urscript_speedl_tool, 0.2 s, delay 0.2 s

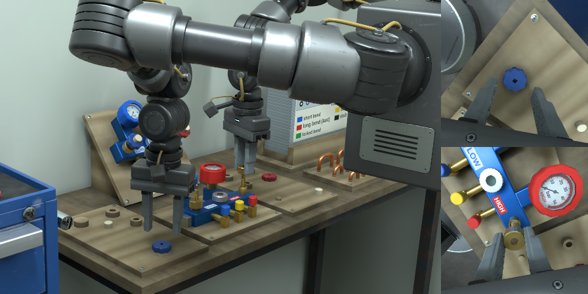R 72 503 1513, 0 100 0, -55 0 83, 26. L -86 546 1272, 0 100 0, -96 0 26, 45. Base. Camera 595, 1 29 96, 100 -4 0

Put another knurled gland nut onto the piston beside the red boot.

speedl(in_tool([0.001, 0.001, 0.073, 0.00, 0.00, 0.00]), a=5) # right
rq_move(219) # right
speedl(in_tool([0.000, 0.000, 0.000, 0.00, 0.00, 0.00]), a=5) # left
rq_move(150) # left
set_base([0.000, 0.000, 0.00])
